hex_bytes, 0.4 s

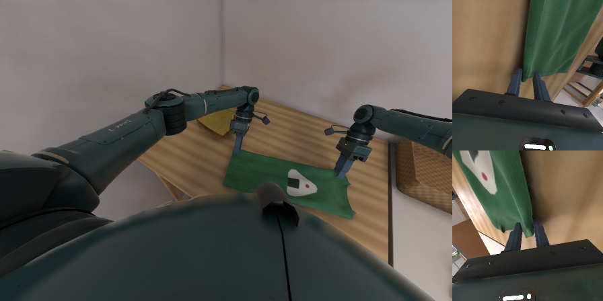R 411 486 270, -19 85 -50, 27 53 80, 24. L 46 488 381, -16 86 -48, -28 -50 -82, 24. Base. Head 14 53. Camera 1276, 0 79 61, 100 0 0

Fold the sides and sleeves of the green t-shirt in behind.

81083D76D7B97FC802C718087C476E86B7ED7F5C82800800800800800
